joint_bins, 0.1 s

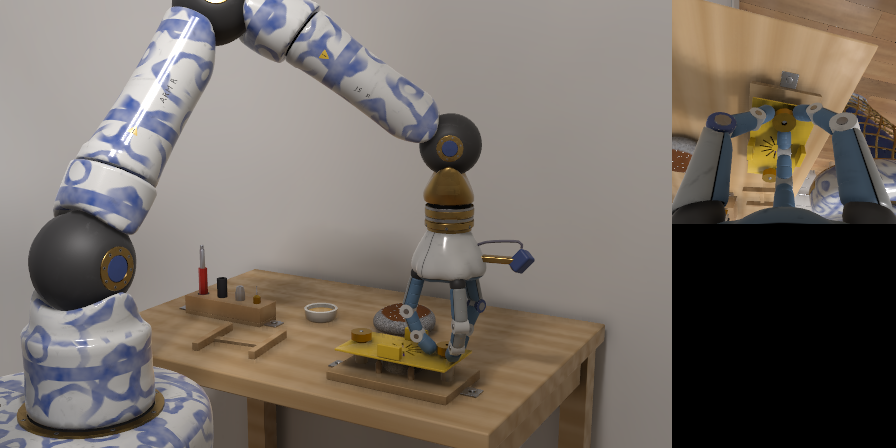R joints 1 32 -51 109 31 54 132, 389 -281 58, 1 0 -100, -95 32 -1, 26, tips 0 -21 146, 18 10 146, -18 11 146. Torso joints 481. Base. Camera -644 -755 454, 83 51 -21, 52 -85 -1

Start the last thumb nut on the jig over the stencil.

136 124 138 127 120 126 90 56 128 128 127 128 129 128 128 128 128 128 128 128 128
